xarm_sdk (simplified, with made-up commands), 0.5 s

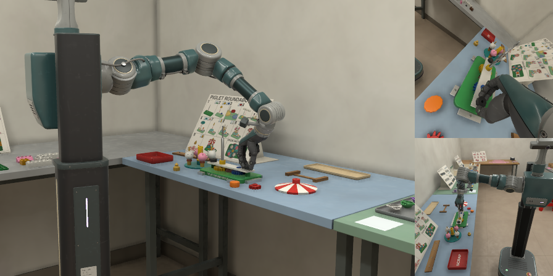R -28 -606 57, 0 -1 -100, 99 12 0, 18, tips 16 30 124, 24 63 125, 6 63 125, -10 41 58, -21 40 52. Base. Camera -1556 307 424, 89 -44 -15, -44 -90 0
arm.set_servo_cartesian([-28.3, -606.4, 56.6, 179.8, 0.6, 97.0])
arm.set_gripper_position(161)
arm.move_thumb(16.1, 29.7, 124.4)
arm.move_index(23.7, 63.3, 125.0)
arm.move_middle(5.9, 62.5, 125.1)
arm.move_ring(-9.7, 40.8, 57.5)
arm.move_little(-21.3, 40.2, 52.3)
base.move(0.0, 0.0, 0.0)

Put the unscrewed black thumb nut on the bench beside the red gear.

arm.set_servo_cartesian([-28.8, -608.7, 57.0, 180.5, 0.2, 162.2])
arm.set_gripper_position(32)
arm.move_thumb(14.9, 46.5, 119.5)
arm.move_index(22.1, 54.3, 122.3)
arm.move_middle(5.8, 54.3, 122.0)
arm.move_ring(-10.7, 42.5, 55.8)
arm.move_little(-21.6, 42.2, 50.5)
